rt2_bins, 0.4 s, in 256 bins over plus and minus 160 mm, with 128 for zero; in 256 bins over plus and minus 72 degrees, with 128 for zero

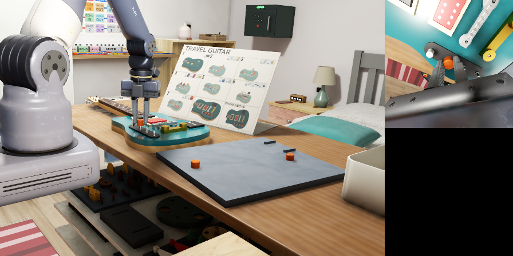R 411 146 72, 0 0 -100, 70 -71 0, 21. Base. Camera -177 -810 354, 62 74 -26, 78 -63 4

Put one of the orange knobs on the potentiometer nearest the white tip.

0 128 128 126 128 128 128 225 128 128 128
